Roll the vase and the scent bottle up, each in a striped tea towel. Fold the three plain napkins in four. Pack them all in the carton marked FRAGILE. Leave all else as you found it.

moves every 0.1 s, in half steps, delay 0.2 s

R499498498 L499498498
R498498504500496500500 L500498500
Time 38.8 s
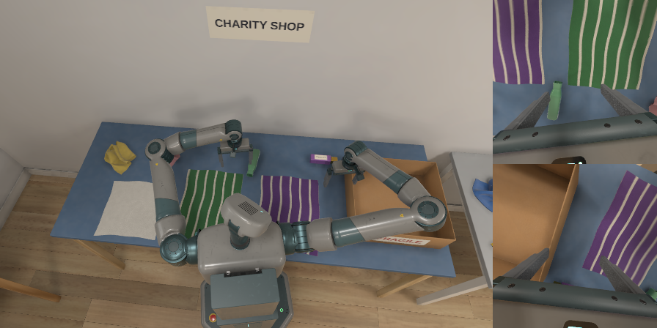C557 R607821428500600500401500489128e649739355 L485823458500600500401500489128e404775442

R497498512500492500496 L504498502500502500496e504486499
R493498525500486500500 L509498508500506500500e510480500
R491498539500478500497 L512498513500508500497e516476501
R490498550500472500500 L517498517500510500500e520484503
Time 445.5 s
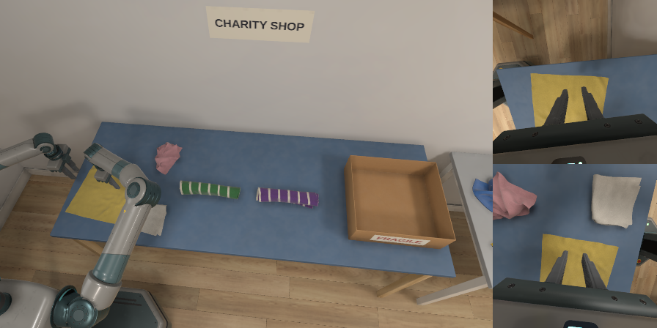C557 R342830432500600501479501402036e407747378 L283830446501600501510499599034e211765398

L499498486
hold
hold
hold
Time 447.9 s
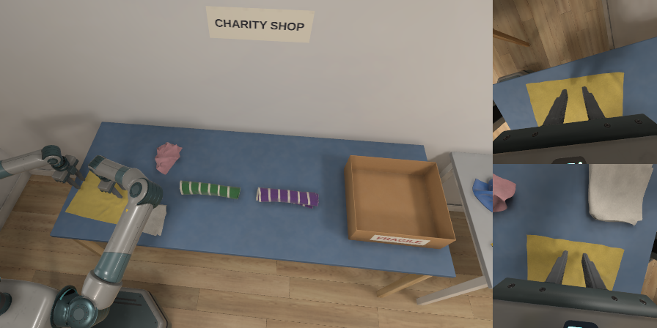C557 R340848429500600500477500403036e406754381 L283848442500600500523500597037e210774399

R500536497 L502536499
R500526497 L502526499
R502512499 L500514497
hold
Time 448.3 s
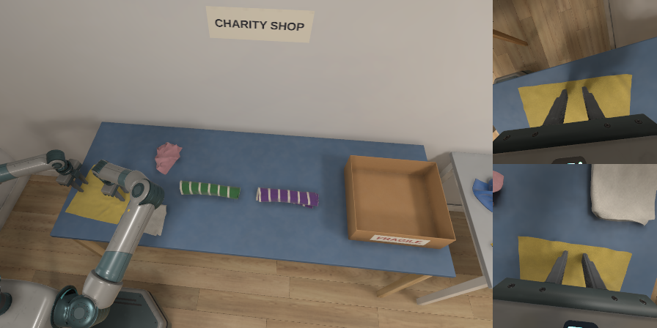C557 R340857429500600500477500403036e406760383 L283857442500600500523500597037e210778399

hold
hold
R499500498
R499504498 L500502500
R499506498 L500504500
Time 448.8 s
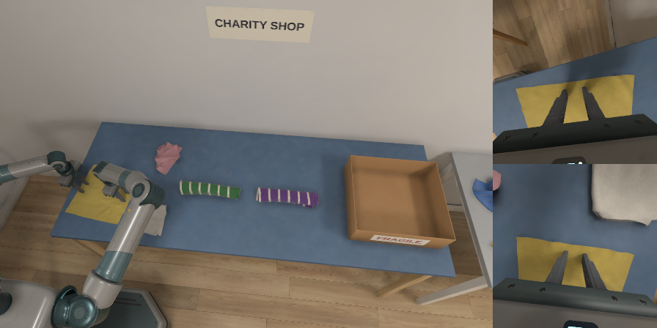C557 R340858429500600500477501403036e406761383 L283858442500600500523500597037e210779399

R500506497 L500506497
R500504497500500500490 L500506497500502500490
R500506497500500500490 L500506497500502500490
R502506499500500500490 L500504497500500500495
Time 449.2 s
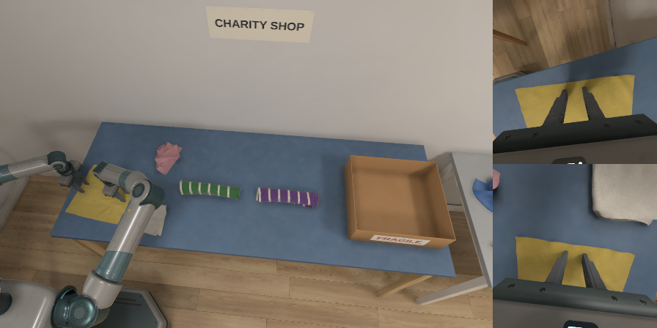C557 R340858429500600501477501403036e406761383 L283858442500600500523500597037e210779399

R502504499
hold
R502506499
R502506499500500500490 L500504500500500500490
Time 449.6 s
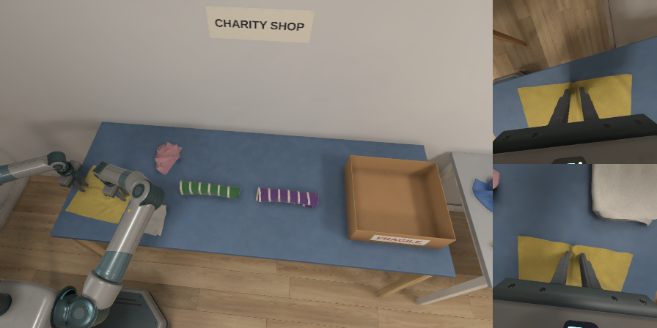C557 R340858429500600500477500403024e406761383 L283858442500600500523500597024e210779399

R502504499500500500490 L500504500500500500490
R502504499500500500497 L500504500500500500497
hold
hold
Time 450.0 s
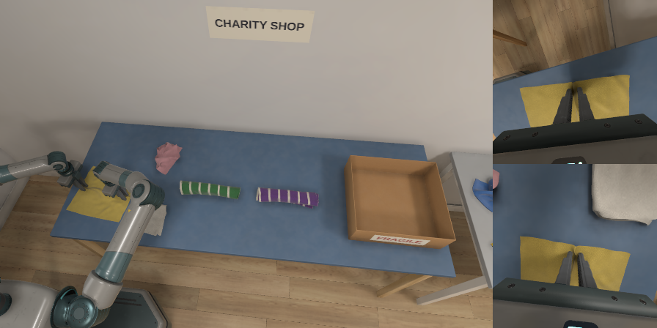C557 R340858429500600500477500403011e406761383 L283858442500600500523500597011e210779399

R500506497 L500504497
R500506497500500500494 L500504497500500500495
R502504499500500500494 L500504497500500500495
L499504498500500500495
hold
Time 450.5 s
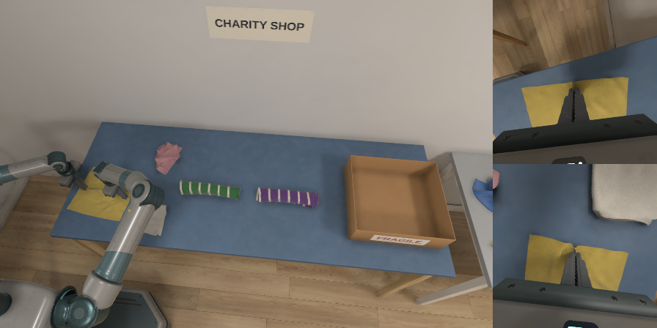C557 R340858429500600500477500403002e406761383 L283858442500600500523500597002e210779399

R500506497
hold
hold
R502504499
hold
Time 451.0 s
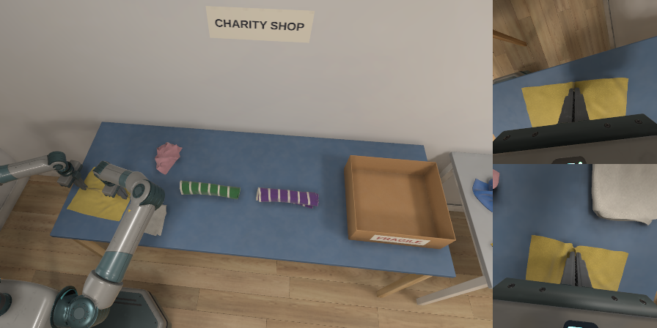C557 R340858429500600500477500403002e406761383 L283858442500600500523500597002e210780399

hold
hold
R500506497
hold
hold
R502504499 L500506497
hold
L500504497
hold
R500506497
hold
hold
R502504499
hold
hold
hold
hold
R500506497
hold
hold
R502504499 L499506498
hold
L500504497
hold
R500506497
hold
hold
R502504499
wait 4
R500506497
hold
hold
R502504499 L499506498
hold
L500504497
hold
R500506497
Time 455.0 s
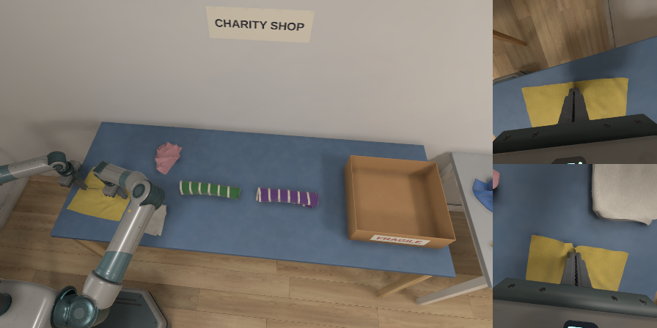C557 R340858429500600500477500403002e406762383 L283858442500600500523500597002e210780399

hold
hold
R502504499
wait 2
R500500497 L499500498
R500494497 L499494498
R500484497 L500486497
R500474497 L500476497
R500466497 L500466497
R500464497 L499464496
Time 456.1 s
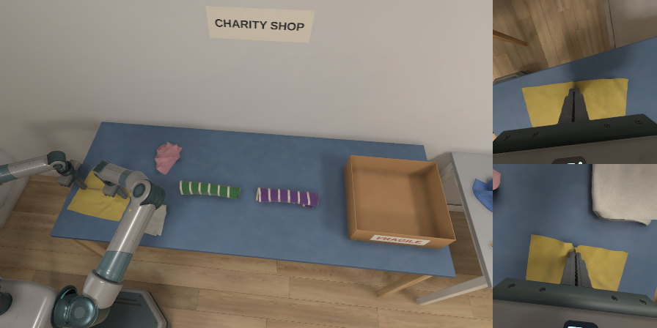C557 R340857429500600500477500403002e406761383 L283857443500600500523500597002e210779399

R502466499 L500466497
R500468500 L499470498
R500474500 L500476500
R500480497 L500482497
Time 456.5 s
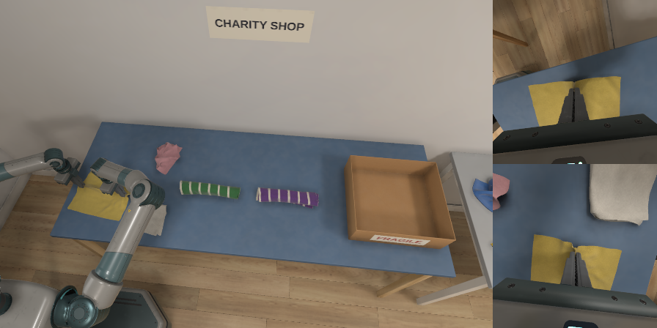C557 R340850429500600500477500403002e407758382 L283850442500600500523500597002e210776399

Re496492501 L500488497
hold
hold
hold
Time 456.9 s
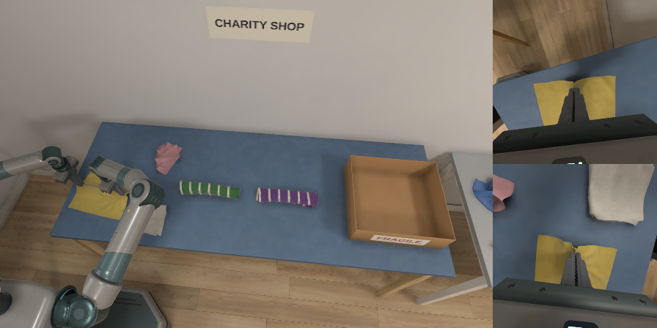C557 R340848429500600500477500403002e407756381 L283848442500600500523500597002e210774399

hold
R499488498 L500490497
R499476498 L500478497
R499460498 L500460497
R499450498 L499450498
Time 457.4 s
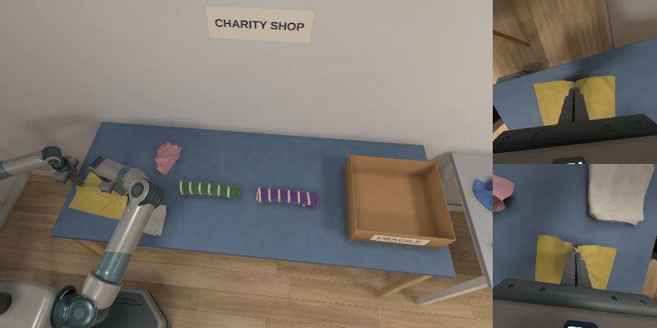C557 R340847429500600500477500403002e407755381 L283847442500600500523500597002e210774399

R500442497 L499440498e509468498
R500438497 L500438497
R502436499500502500500 L502436499498500501500
R500438497500504500500e494468489 L502436499498502501500
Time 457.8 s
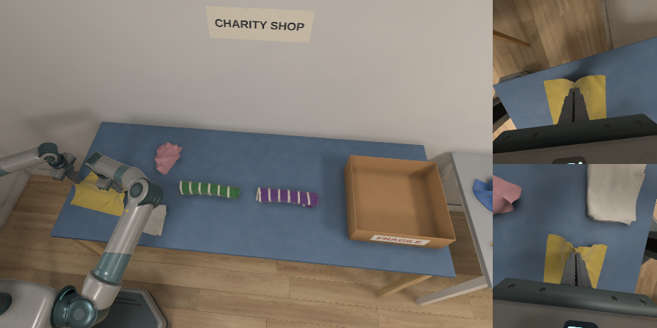C557 R340838429500600500477500403002e407750379 L283838442500600500523500597002e210768398

R502436489500510500500 L507434502498508501500
R503434478500516500500 L511432504500516500500
R505440466500520500500 L518442507500520500500
R506452461500524500500 L522452509500524500500
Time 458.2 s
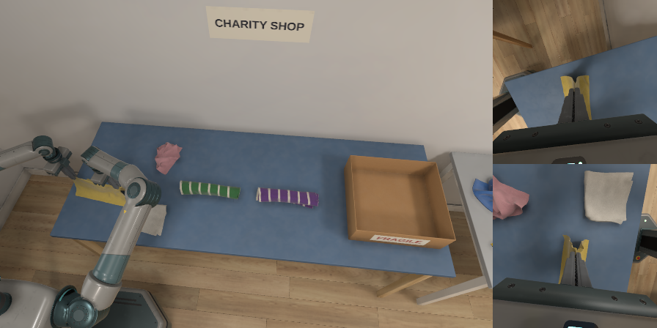C557 R340827428500600500473500404002e407744376 L284827443500600499526501597002e212763398

R505472459500526500500 L527472510500528500500
R504486458500530500500 L528486511500530500500
R502496456498534501500e508480484 L531496512502532499500e537500510
R501496454498536501500 L537498513502534499500e539500509
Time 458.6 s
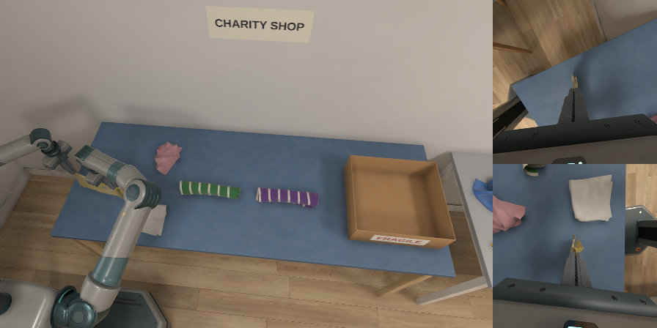C557 R341819422500600501459501409002e410739372 L288819445500600499541501591002e218761399

R500496453500534500500 L540496513502536499500
R499496451500534500500 L543496511502536499500
R499498451500534500500 L546498511501534502500
R496498454498534501500 L546498511501534502500
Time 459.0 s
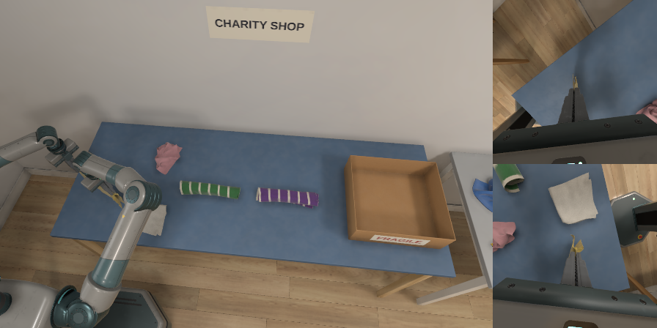C557 R341819414500600501440501420002e412734368 L294819448500600499559501580002e225760400

R495498456498534501500 L547498510500534500500
R495498459500534500500 L546498508502534499500
R493498463500534500500 L545498507502534499500
R492498466499534498500e491480492 L545498504502534499500
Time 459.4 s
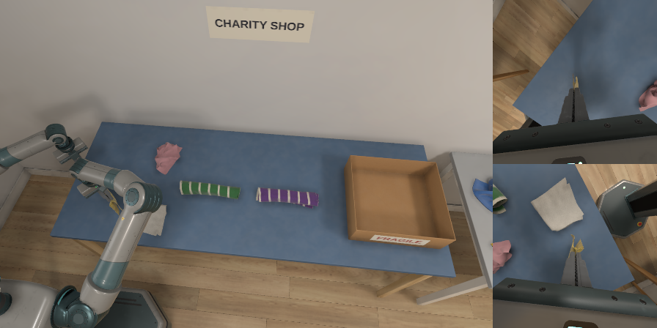C557 R341819406500600501424500435002e413730365 L303819450499600499575501566002e235762402

R492500469497534500500e488480491 L546498501502534499500
R489500471500534500500e487480492 L544502500500534500500
R486502471500534500500e488484497 L546502498500536500500
R484502472500534500500e486484498 L548504497500536500500
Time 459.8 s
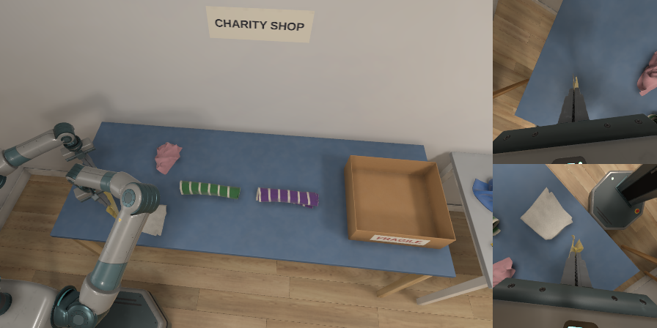C557 R340819400500600500412500453002e412726363 L311819451500600500588500548002e243762403

R483504473500534500500e482486499 L549504496502534499500
R481506474500534500500e480486500 L548506494502534499500
R479506475500536500500e478486501 L548506494502534499500
R478506477498534501500e477486502 L547506493502534499500
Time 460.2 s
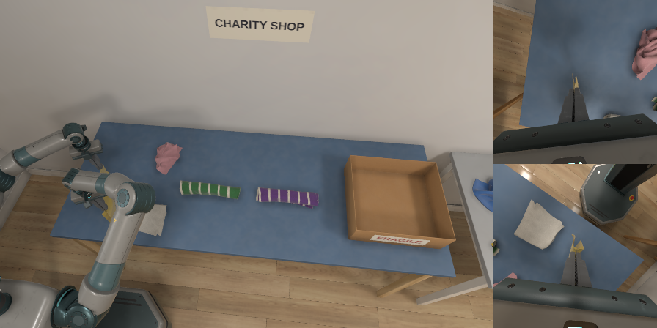C557 R337820395500600501404501473002e409723362 L320820451500600499596501527002e252763403

R479508481498532501500 L547506493502532499500
R479506485500530500500 L543506491500530500500
R483504487500524500500 L536504491500524500500
R484502489500518500500 L524504492500518500500
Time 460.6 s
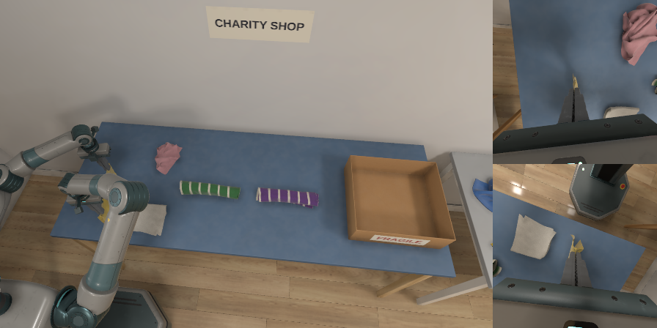C557 R334821392500600500400500492002e405720361 L328821450500600500600500509002e258764403

L514500495502510499500
R495500496500504500500 L505500496
hold
hold
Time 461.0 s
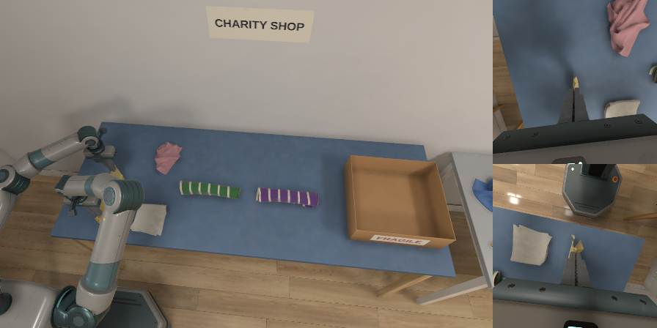C557 R331822391500600500400500505002e402718362 L334822449500600500600500496002e263765402

hold
hold
hold
hold
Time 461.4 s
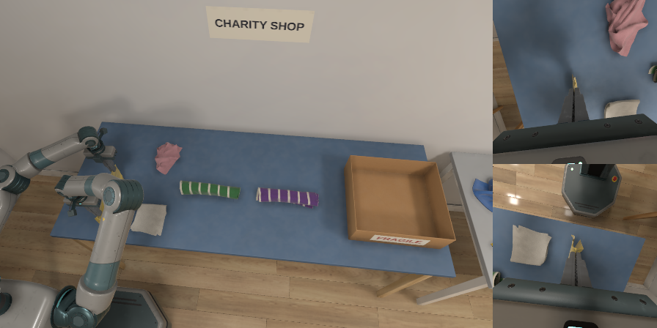C557 R331822391500600500400500505002e402718362 L334822449500600500600500496002e263765402

L496496498
R496498498
hold
hold
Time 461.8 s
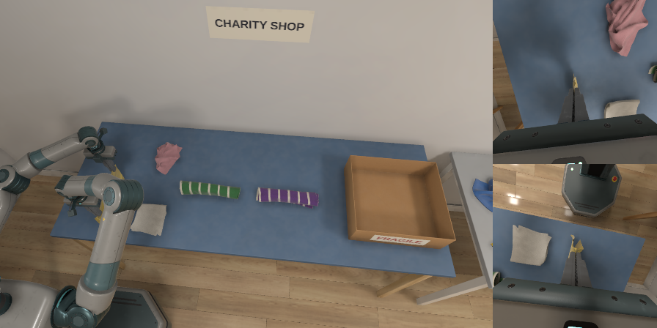C557 R331822391500600500400500505002e402718362 L333822449500600500600500496002e263765402

hold
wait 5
Re506512508
Re519534519
Re531554529
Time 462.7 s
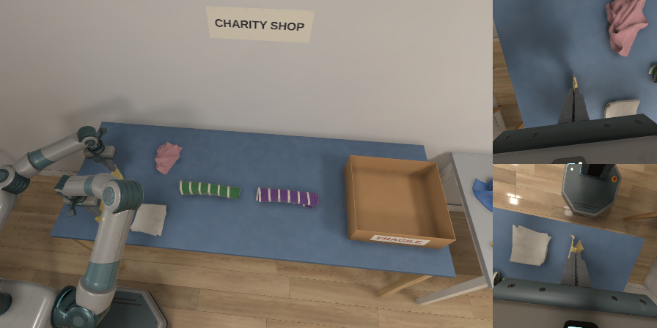C557 R331822391500600500400500505002e402719362 L333822449500600500600500496002e263765402

Re536568535
Re533572535
Re531574535
Re527574533
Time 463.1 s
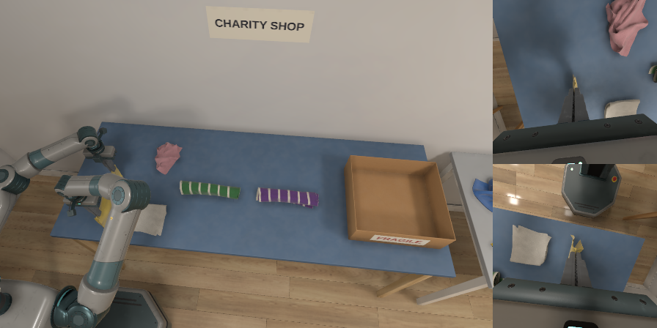C557 R331822391500600500400500505002e408729367 L333822449500600500600500496002e263765402

Re522576533
Re519578533
R496502498e505568531 L493500498
R488504497500500497500e490546527 L486502498499502498500
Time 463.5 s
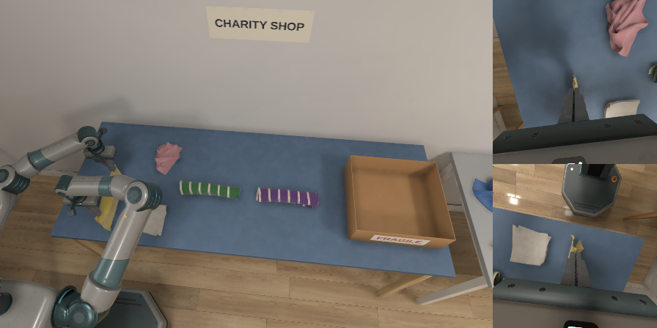C557 R331822391500600500400500505002e412742373 L333822449500600500600500496002e263765402

R476506498501500494500e470526527 L474506499499502496500
R462508499500500490500 L463508497498500491500e449508508
R452512498499500488500 L454512499499500488500
R447516499500500487500 L449514498499500486500
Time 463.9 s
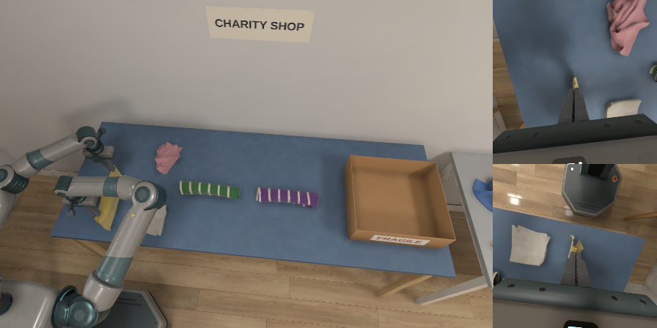C557 R329823391502600500400502505002e408747377 L331823449501600500600499495002e257766403

R449520498500500487500 L447518499499502486500
R453522500499500486500 L450520500498502484500
R454526499499500486500 L454526499498500484500
R456530500501500484500 L457530499498500484500
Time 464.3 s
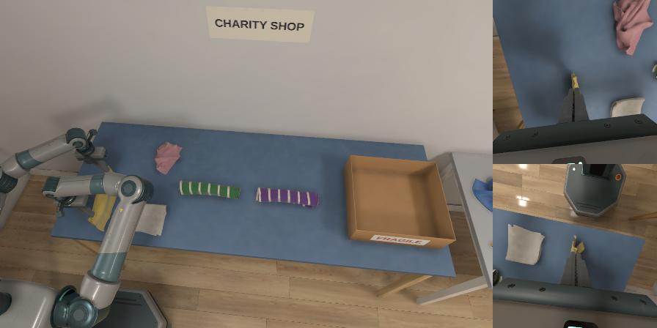C557 R319826391510599500401510505002e394747383 L322826449510600500599490495002e242770404

R457532499501500484500 L460534500498500484500
R460536500500500483500 L460536500498500484500e432536493
R460538500500500483500 L460536500500500483500
R460538500500500483500 L460536500500500483500
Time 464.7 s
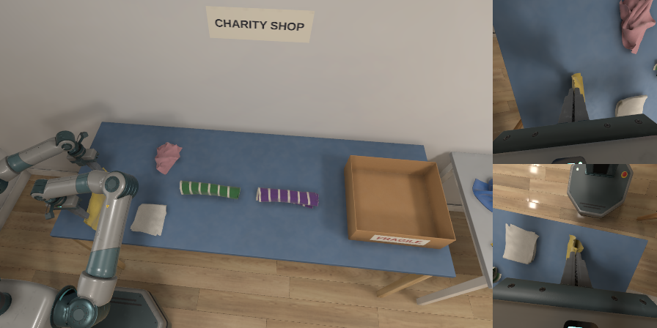C557 R312831391519598499402519505002e382748386 L315831450518598499598482495002e232775404

R460534500500500483500 L460536500499500481500
R460534500500500483500 L460536500499500481500
R460534500500500483500 L460532500499500481500
R460534500500500483500 L460532500499500481500
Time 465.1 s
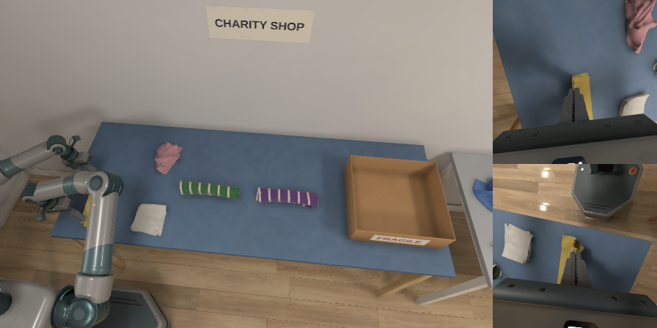C557 R304839391531595498405531505002e362752389 L307839450530595498595469496002e216784401

R460532500501500482500 L460532500500500480500
R460532500501498482500 L460530500500500480500
R460530500501498482500 L459530498500500480500
R460528500500500483500e409532488 L459530498499500481500
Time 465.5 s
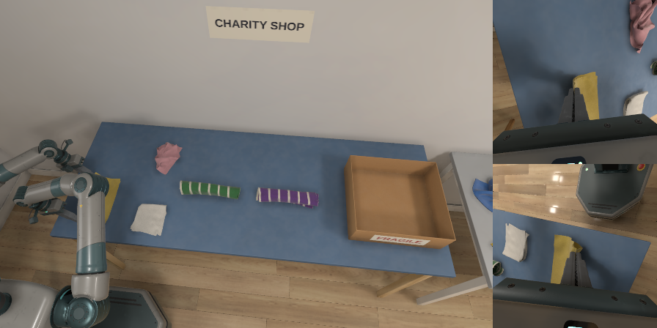C557 R296845392542591498410542505002e346758389 L299845451542591498591458496002e204792397

R460526500500500483500 L457528499500500483500
R460526500499500486500 L460524500498500484500
R464522499500498487500 L466520501500500487500
R473516500501500492500e455548493 L473516500500500490500
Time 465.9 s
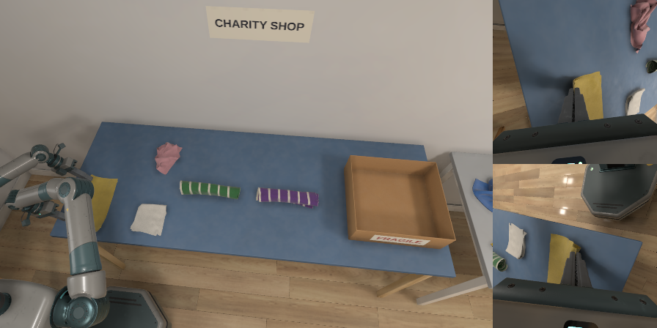C557 R289851392553585497415553504002e330764386 L291851451552585497585448496002e195799392

R484508499501500494500e474544499 L484508499
R494504499e491528502 L493504498
R499500498e496516501
Re497506500 L500498497
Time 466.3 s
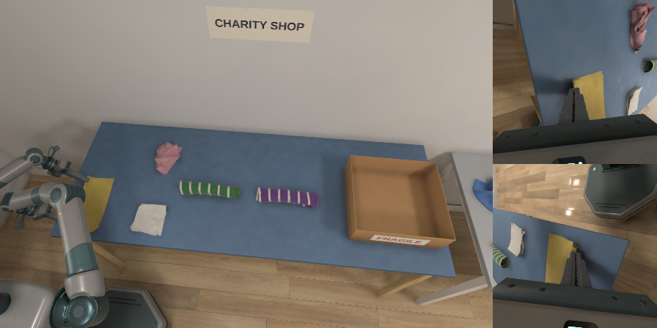C557 R284854392557582497418557504002e325769385 L286854451557582497582443496002e191802389

hold
hold
hold
hold
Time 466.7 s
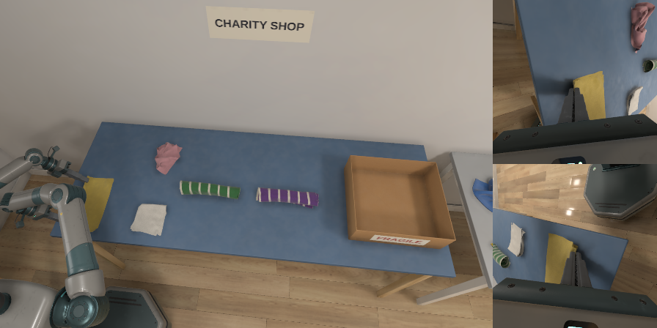C557 R283854392557582497418557504002e325770385 L286854451557582497582443496002e191802389

R505498496 L506498498
R506498498
hold
hold
hold
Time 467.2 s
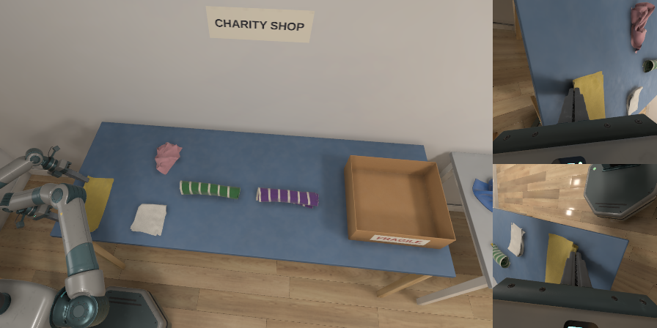C557 R284854392557582497418557504002e325770385 L286854451557582497582443496002e191802389

R500498497500500500520 L500498497500500500520
hold
hold
hold
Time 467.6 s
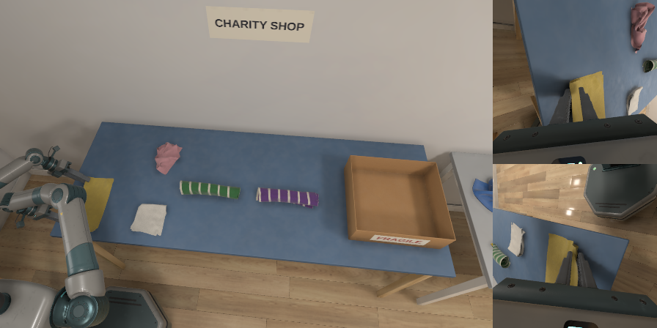C557 R284854392557582497418558504022e325770385 L286854451557582497582443496022e191802390

L503496498
hold
hold
hold
R492492499e498520501 L492492499
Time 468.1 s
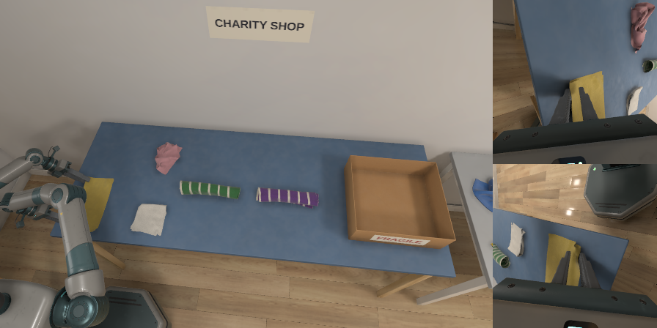C557 R284854392557582497418558504022e325770385 L287854451557582497582443496022e191802390

R483484497e497534502 L482484499
R477472499500498503500e494530502 L474472499
R480462500500498507503e498504501 L476460498501498504503
R492448499499494516500e524456502 L482446499498494514500e503452508
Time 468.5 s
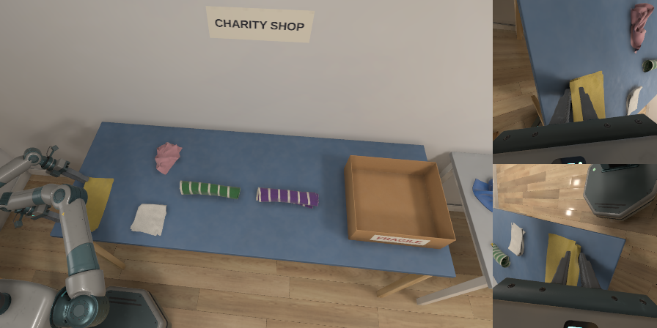C557 R281852392557582497418557503022e325774386 L284852451557582497582443496022e190801389

R506438498498492524500e553432508 L490436497496492525500
R518436497497490530500e578436515 L495434496495490531500
R524442499495488531503e590456518 L495440496495488531503
R530454503495482526500e586470516 L492454496493480525500
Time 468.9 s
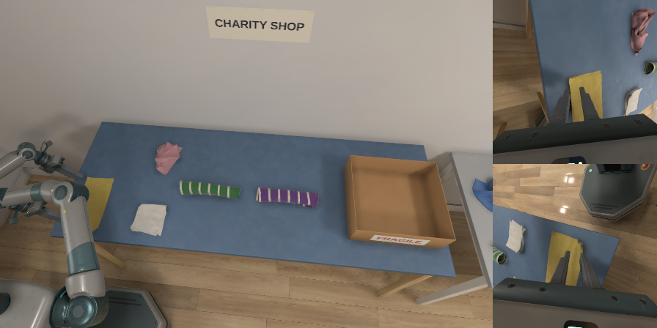C557 R281842392546589499411546499025e333764387 L281842451547588498588453501025e192791391

R534466505493474520500 L492466493490474520500
R540474507492466516500 L493474488489468516500
R548476512492464513504 L495478484488466514504
R556478516492464513500 L496478478490466513500
